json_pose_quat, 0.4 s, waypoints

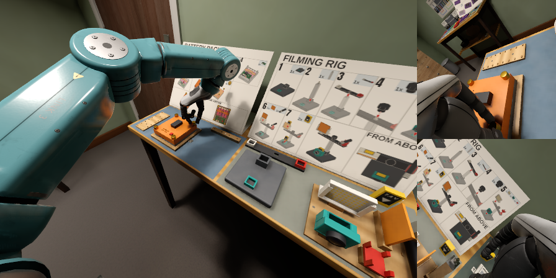R 478 -332 217, 0 0 -100, 100 0 0, 16, tips 15 25 125, 15 69 126, 6 43 74. L 631 269 55, 0 0 -100, 50 -87 0, 4, tips 15 -32 125, 16 -60 126, 7 -44 74. Base. Head 24 41. Camera 249 34 352, 69 31 -66, 41 -91 0
{"right": {"position": [0.478, -0.332, 0.217], "rotation": [0.002, 0.707, 0.707, -0.001], "gripper": 0.016, "thumb": [0.015, 0.025, 0.125], "index": [0.015, 0.069, 0.126], "middle": [0.006, 0.043, 0.074]}, "left": {"position": [0.631, 0.269, 0.055], "rotation": [0.001, -0.966, -0.259, 0.000], "gripper": 0.004, "thumb": [0.015, -0.032, 0.125], "index": [0.016, -0.060, 0.126], "middle": [0.007, -0.044, 0.074]}, "base": [0.000, 0.000, 0.000], "head": [0.421, 0.720]}

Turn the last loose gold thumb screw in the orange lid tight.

{"right": {"gripper": 0.017, "thumb": [0.015, 0.024, 0.125], "middle": [0.006, 0.044, 0.074]}, "left": {"position": [0.631, 0.269, 0.054], "rotation": [0.001, -0.993, -0.118, 0.000], "gripper": 0.000, "thumb": [0.017, -0.049, 0.120], "index": [0.018, -0.046, 0.121], "middle": [0.007, -0.044, 0.069]}, "base": [0.000, 0.001, 0.000]}
